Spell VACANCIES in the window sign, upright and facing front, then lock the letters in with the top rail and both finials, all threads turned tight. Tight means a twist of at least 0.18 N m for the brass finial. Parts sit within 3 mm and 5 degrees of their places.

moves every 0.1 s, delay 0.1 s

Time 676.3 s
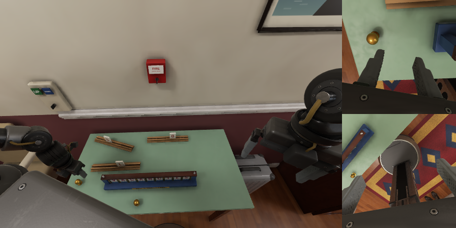C546 R559583285500600500586500448110e607485251 L384673315500600499598500478045e348558287 E520545

L468532499500486500500
L480537499500492500500
L492530500501497500500
L498516499
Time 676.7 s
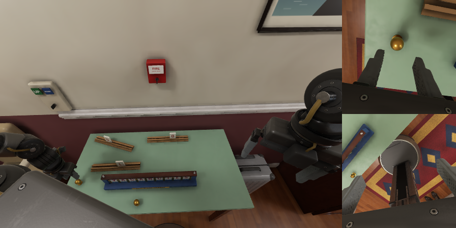C546 R559583285500600500586500448110e607485251 L371684315500600500600500498045e349560289 E520545

L500504498
L500500497500500500500
hold
hold
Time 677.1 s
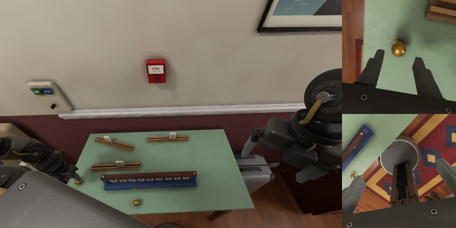C546 R559583285500600500586500448110e607485251 L370688315500600500600500498045e350562291 E520545

hold
hold
L500501500
L500502500
